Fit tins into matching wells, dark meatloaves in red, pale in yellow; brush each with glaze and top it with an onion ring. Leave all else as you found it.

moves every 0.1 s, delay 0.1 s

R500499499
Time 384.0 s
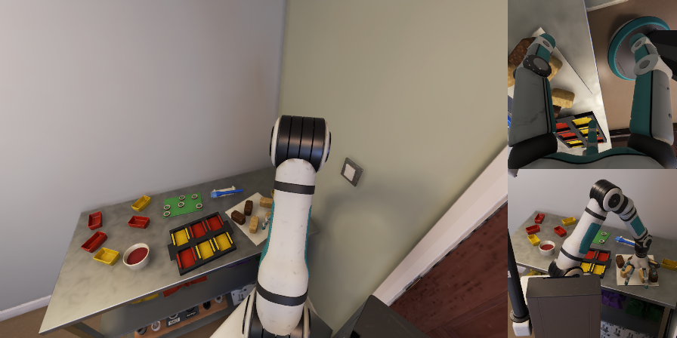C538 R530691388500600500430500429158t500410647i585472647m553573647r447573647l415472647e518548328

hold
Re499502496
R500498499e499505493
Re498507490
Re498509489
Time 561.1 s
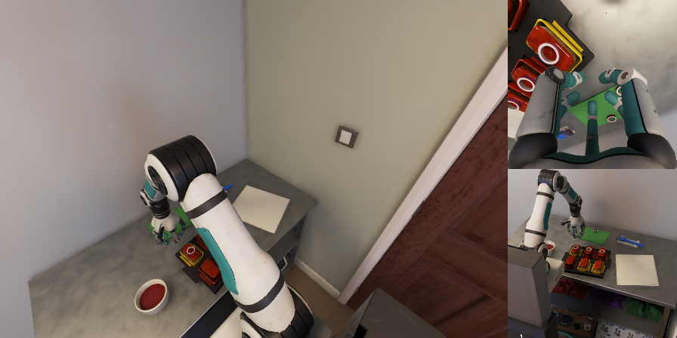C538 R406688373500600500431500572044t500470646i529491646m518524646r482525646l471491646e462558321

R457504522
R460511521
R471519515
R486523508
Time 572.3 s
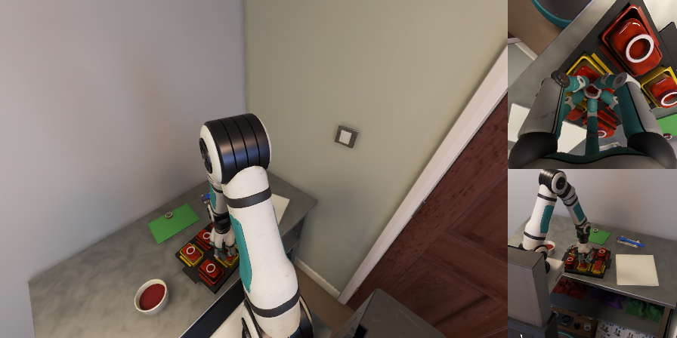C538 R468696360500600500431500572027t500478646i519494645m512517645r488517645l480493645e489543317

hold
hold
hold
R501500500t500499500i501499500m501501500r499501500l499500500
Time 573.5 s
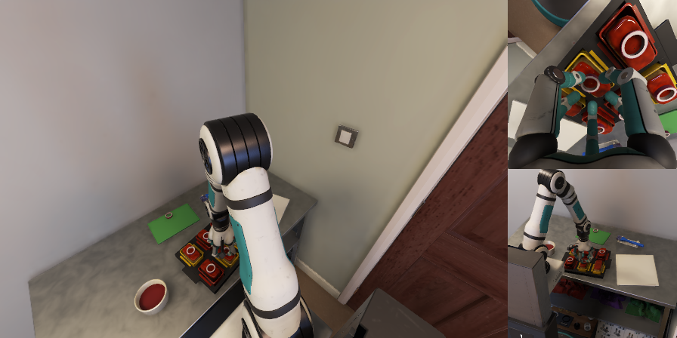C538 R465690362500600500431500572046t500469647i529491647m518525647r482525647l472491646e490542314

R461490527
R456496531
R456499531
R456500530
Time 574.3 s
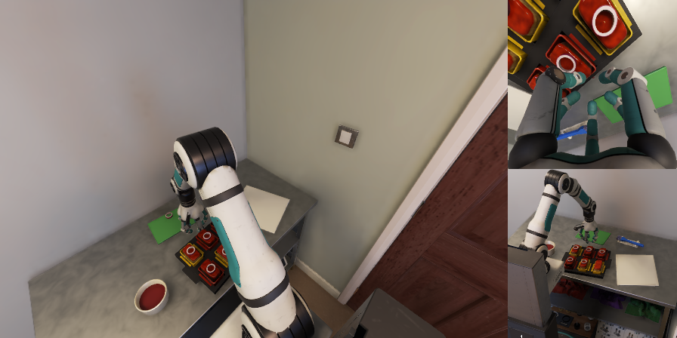C538 R427688388501600500431501572045t500470647i529491647m517524647r482525647l472491646e472557328

R457499530
R456499530
R456500530
R456499531
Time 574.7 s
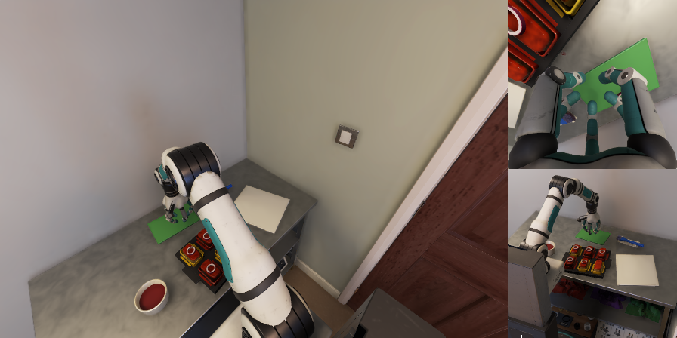C538 R407688401501600499431501572045t500470647i529491647m517524647r482525647l472491646e462571335

R457500531
R458506529
R463514526
R477521517
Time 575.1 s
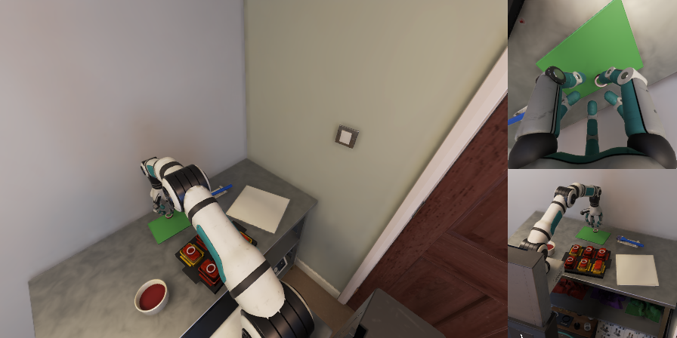C539 R389691414501600499431501572045t500470647i529491647m517524647r482525647l472491646e453596342

R490522507
R497513502
R500504501
hold
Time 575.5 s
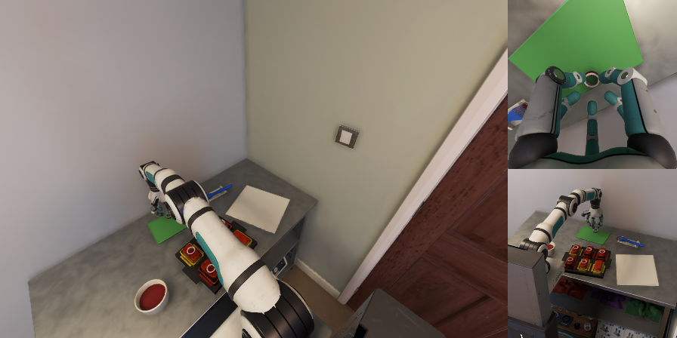C539 R386698416500600500431500572044t500470647i529491647m517524647r482525647l472491646e451605343

hold
hold
R501505500
R502515501
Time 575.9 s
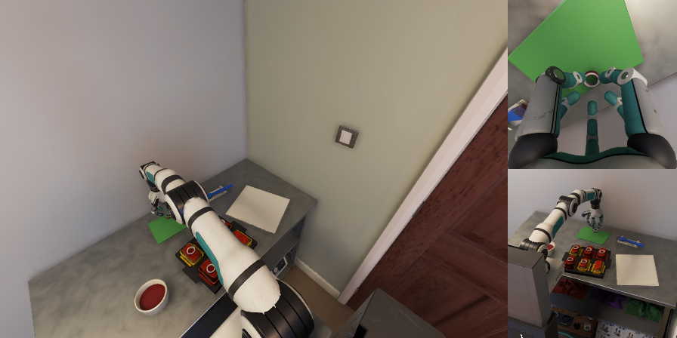C539 R386699416500600500431500572044t500470647i529491647m517524647r482525647l472491646e451605343

R502521502
R502522502
R501516500t500504500i496501500m498497500r502497500l503501500
R501508499t500505500i495502500m497496500r503496500l504501500
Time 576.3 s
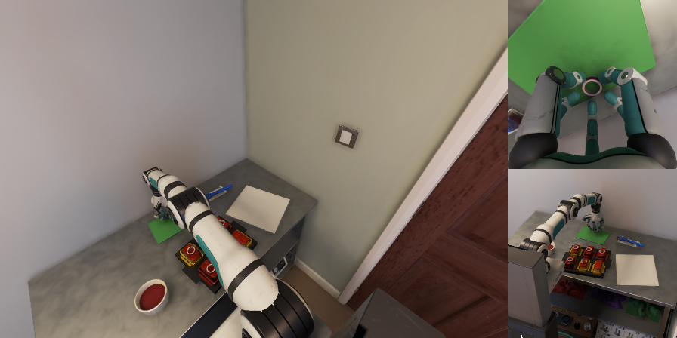C539 R386708417500600500431500572043t500470647i528491647m517524647r482524647l472491646e451613344

R501502499t500505500m497496500r503496500
Rt500505500i495502500m497495500r503496500l504501500
Rt500502500i498501500m499497500r502498500l502500500
Rt500503499i495502498m497494498r503496498l505501499
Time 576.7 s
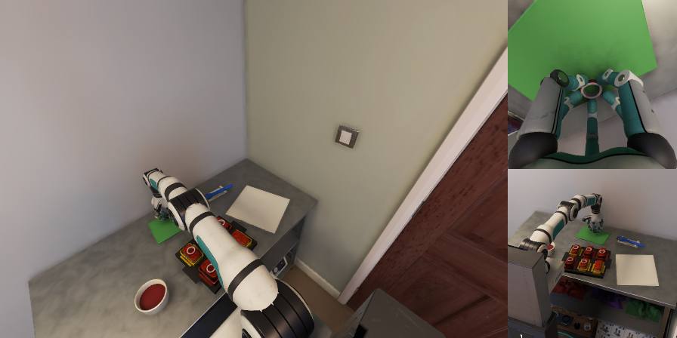C538 R385708417499600500431499572034t500477647i523492647m515521647r485520647l476492646e450613344

Rt500503499i495502498m496494498r503496498
R504494499m496494497l504502498
R503481499l503501499
R505464498t500502499i498501499
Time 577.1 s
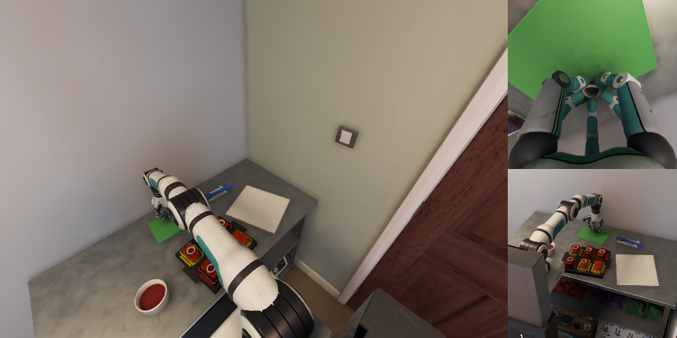C539 R386705417500600500431500572026t500479646i520494645m512516645r487517645l479493645e451610344

R510453495
R523458491r502498499
R539474484
R550488480
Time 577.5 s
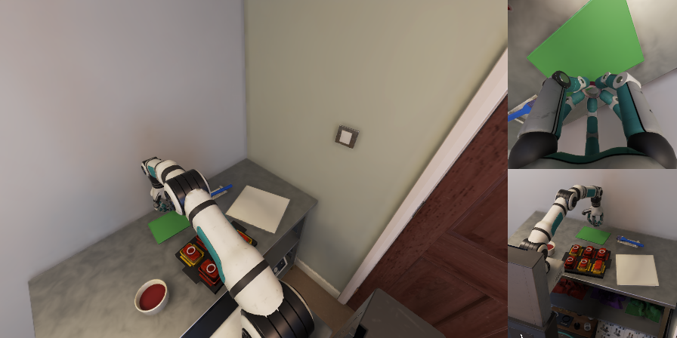C539 R396690413500600500431499572025t500479645i520494645m512516645r488517645l479494646e457586341

R553495478
R553499478
R552500478
R553500478
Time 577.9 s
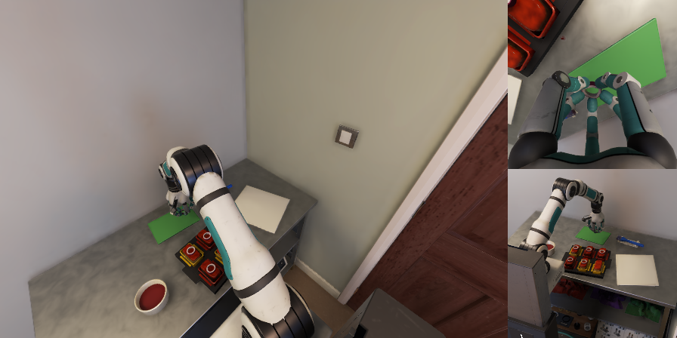C539 R418689404499600501431499572025t500479645i520494645m512516645r488516645l479494646e467567336

R553499478
R553499478
R552499478
R552499478
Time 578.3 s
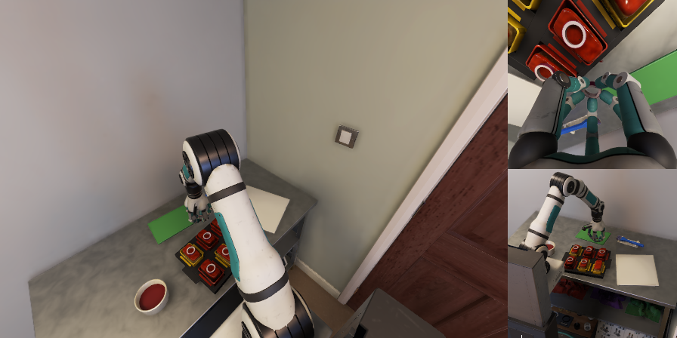C538 R441689394499600500431499572025t500479645i520494645m512516645r488516645l479493646e478555330

R552499478
R552499478
R552499478
R551500478
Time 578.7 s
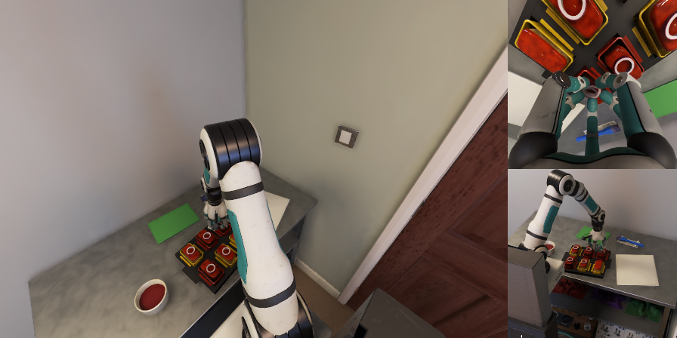C538 R463688385499600500431499572025t500479645i520494645m512516645r488516645l479493646e489547325

R549500479
R540506484
R528516488
R516520493
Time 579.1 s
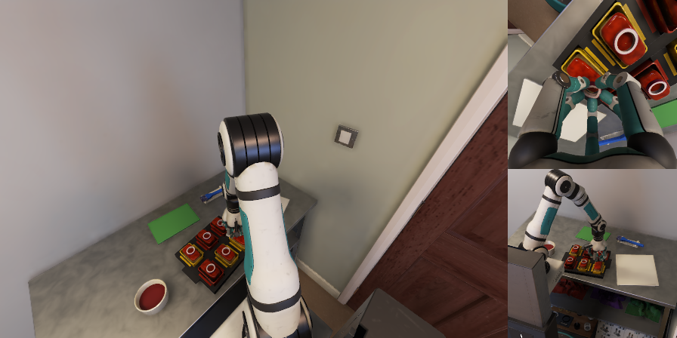C538 R480692378499600500431499572025t500479645i520494645m512516645r488516645l479493646e496545323

R506517497
R501510499
hold
hold
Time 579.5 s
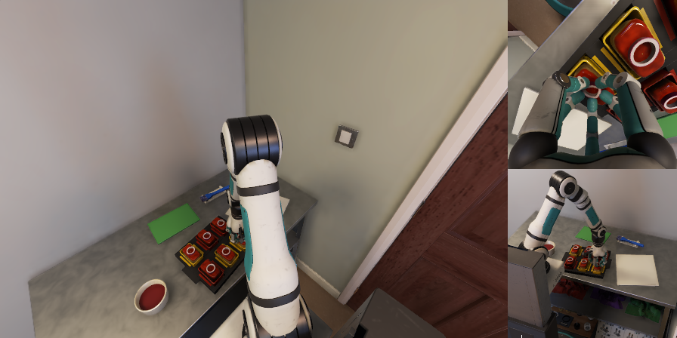C538 R482697377500600500431500572025t500479645i520494645m512516645r488516645l480493645e496547326

hold
R501500500t500499500i499500500m499500500r501500500l501500499
R501501500t500496501i503499501m502503501r498503501l497499500
Rt500492501i508497501m505507501r495507501l493498501
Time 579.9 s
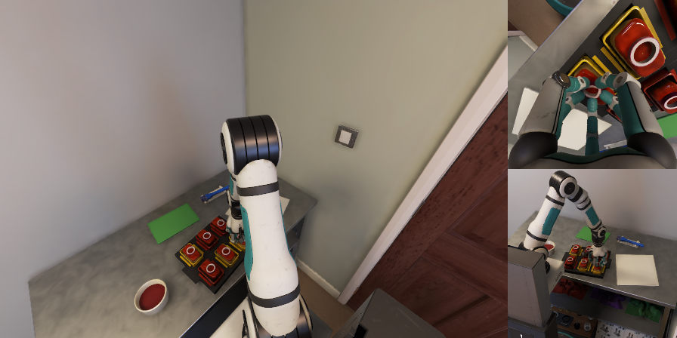C538 R482697377500600500431500572026t500479645i520494645m512517645r488517645l479493645e496547326

Rt500491501i508497501m505507501r495507501l492498501
R500498499t500491501i507498501m505507501r495507501l493498501
R500495499t500493501m503504501
R501487499t500497501r499502501l498499501
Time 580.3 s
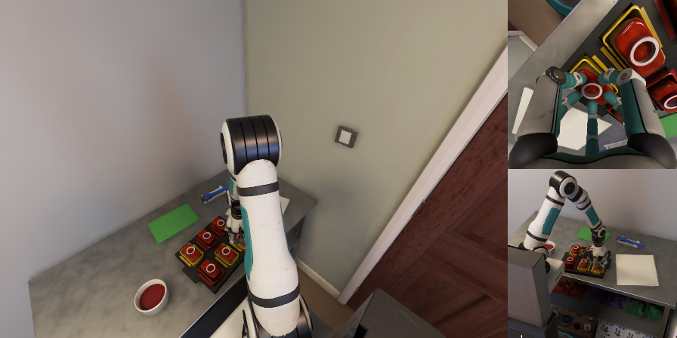C538 R482696377500600500431500572045t500469646i528491647m518524646r482524646l471491646e496547326

R501478499i502499500r499501500
R504468501t500497500i505498500m502503500r498503500l496499500
R509458505t500494500i508497500m504506500r496506500l493498500
R517456511t500491500i510497500m506509500r494508500l490497500
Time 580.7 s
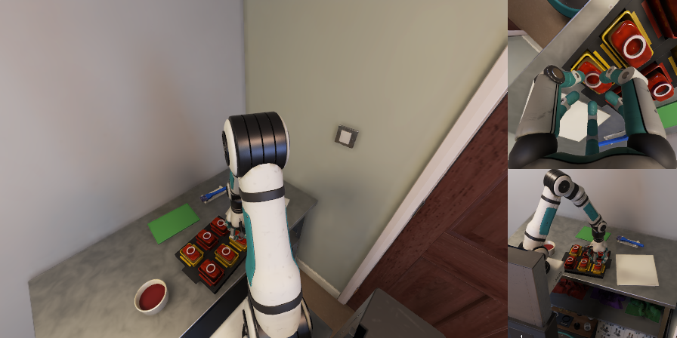C538 R484683378500600500431500572052t500465647i532490647m519527647r480527647l468490647e499541316

R525460516t500489500i511496500m507510500r493510500l489496500
R526469516t500490500i510497500m507509500r493509500l489496500
R521478513
R513488508
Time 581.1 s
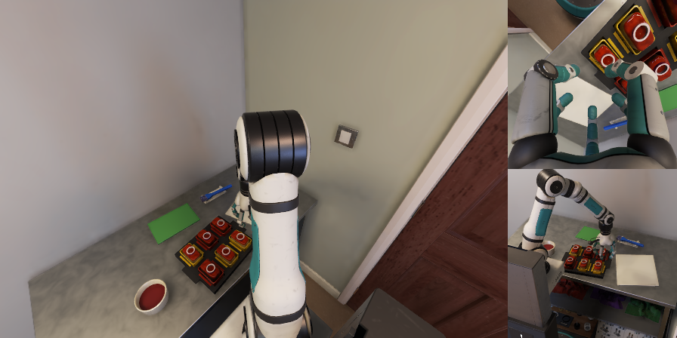C538 R493669385500600500431500572077t500453647i544486647m527537647r473537647l456486647e504538310

R505495503
R501499500
hold
hold
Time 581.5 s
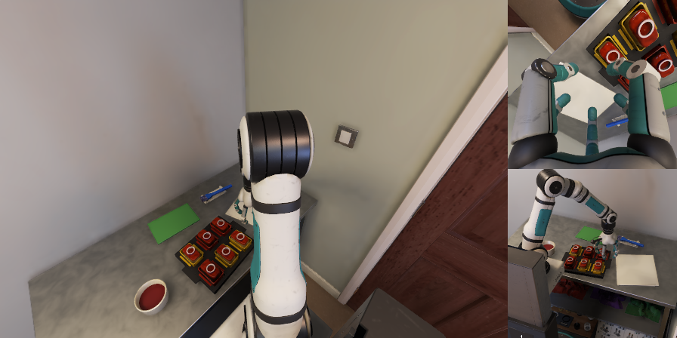C538 R495668386500600500431500572079t500453647i545486647m528538647r472538647l454485647e504538310

hold
hold
hold
hold
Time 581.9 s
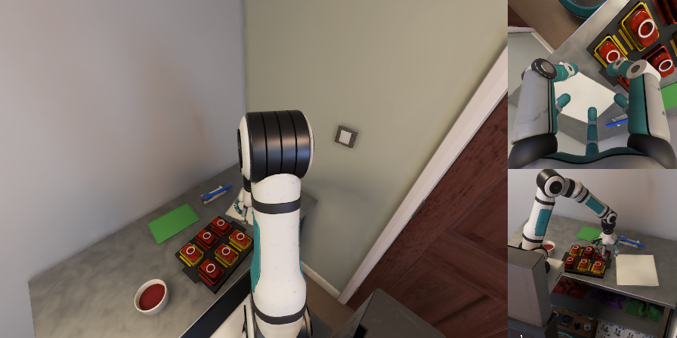C538 R495668386500600500431500572079t500453647i545486647m528538647r472538647l454485647e504538310

hold
hold
hold
hold
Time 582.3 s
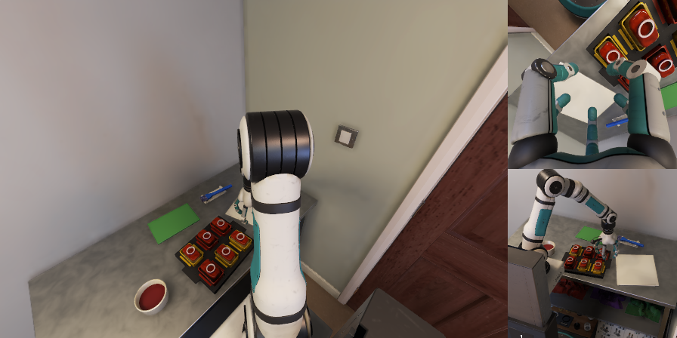C538 R495668386500600500431500572079t500453647i545486647m528538647r472538647l454485647e504538310

hold
hold
hold
hold
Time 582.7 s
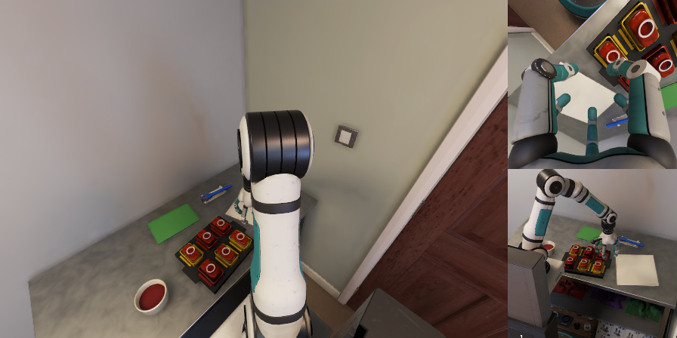C538 R495668386500600500431500572079t500453647i545486647m528538647r472538647l454485647e504538310

done
